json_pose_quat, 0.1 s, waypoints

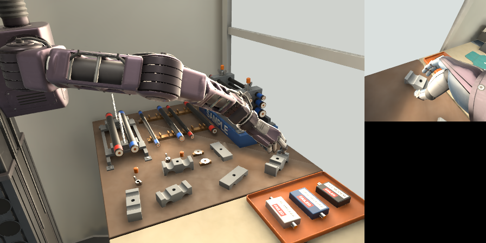R 670 -269 73, 36 23 -90, 53 -85 0, 46, tips 12 10 104, 20 69 106, 5 69 105, -8 34 56, -18 33 50. Base. Camera 202 -859 529, 28 85 -44, 94 -34 -7
{"arm": {"position": [0.670, -0.269, 0.073], "rotation": [0.063, -0.938, -0.270, -0.210], "gripper": 0.046, "thumb": [0.012, 0.010, 0.104], "index": [0.020, 0.069, 0.106], "middle": [0.005, 0.069, 0.105], "ring": [-0.008, 0.034, 0.056], "little": [-0.018, 0.033, 0.050]}, "base": [0.000, 0.000, 0.000]}

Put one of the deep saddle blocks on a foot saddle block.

{"arm": {"position": [0.687, -0.283, 0.060], "rotation": [0.060, -0.941, -0.248, -0.224]}}
